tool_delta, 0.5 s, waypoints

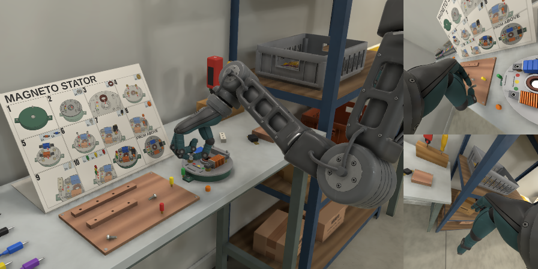R 541 360 1070, 0 100 0, -28 0 96, 96, tips 15 -12 123, 21 106 124, 4 106 125, -13 107 122. L -25 441 821, -3 97 -24, 100 5 5, 1, tips 17 -34 106, 19 -57 108, 7 -43 71, -10 -40 63. Base. Camera 529, 0 41 91, 100 -1 0

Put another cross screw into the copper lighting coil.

R500500500 L556543485522468551499t500500499i500500499m500500500r500500501
